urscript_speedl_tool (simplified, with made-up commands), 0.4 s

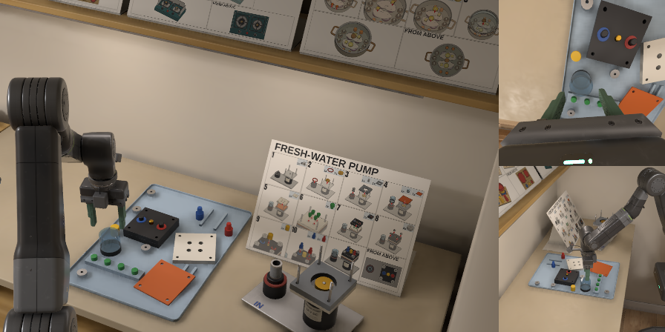R -321 1118 1386, 1 100 0, 99 -1 -11, 64. Base. Camera 1219, 2 56 83, 100 -4 0

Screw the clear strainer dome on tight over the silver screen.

speedl(in_tool([0.000, -0.004, 0.009, 0.00, 0.00, 0.00]), a=5)
rq_move(107)
set_base([0.000, 0.000, 0.000])
